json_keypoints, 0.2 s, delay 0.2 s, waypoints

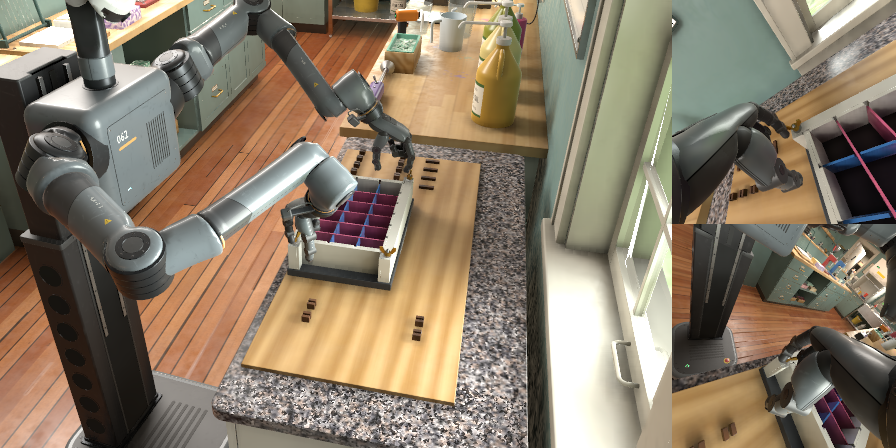R 478 -17 116, -1 1 -100, -70 72 1, 36, tips 17 9 124, 26 79 125, 6 44 75, -13 40 67. L 573 376 116, 1 1 -100, -96 -28 -1, 36, tips 17 -9 124, 26 -79 125, 6 -44 74, -13 -40 67. Base. Camera 879 -1020 874, -26 79 -55, 95 31 0
{"right": {"points": [479.4, -18.1, 235.6, 497.5, -37.3, 115.2, 458.3, 2.9, 116.0], "thumb": [17.0, 8.6, 123.6], "index": [26.5, 78.9, 124.6], "middle": [5.6, 43.7, 75.1], "ring": [-13.1, 40.2, 66.7]}, "left": {"points": [572.2, 374.5, 235.6, 545.8, 368.1, 115.4, 599.8, 383.5, 115.8], "thumb": [16.8, -8.9, 123.9], "index": [26.5, -79.0, 124.7], "middle": [5.6, -44.2, 74.5], "ring": [-13.1, -40.3, 66.6]}, "base": [0.0, 0.0, 0.000]}

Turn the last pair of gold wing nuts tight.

{"right": {"points": [465.6, -6.2, 235.4, 486.4, -26.3, 115.3, 444.1, 14.3, 115.5], "thumb": [17.1, 8.5, 123.6], "index": [27.5, 85.0, 125.6], "middle": [5.6, 43.7, 75.4], "ring": [-13.1, 40.2, 66.1]}, "left": {"points": [588.6, 366.8, 235.1, 560.6, 359.7, 114.9, 618.0, 376.4, 115.3], "thumb": [16.9, -8.8, 123.9], "index": [27.5, -86.4, 124.6], "middle": [5.6, -43.9, 73.0], "ring": [-13.3, -40.3, 66.7]}, "base": [-0.1, 0.0, 0.000]}
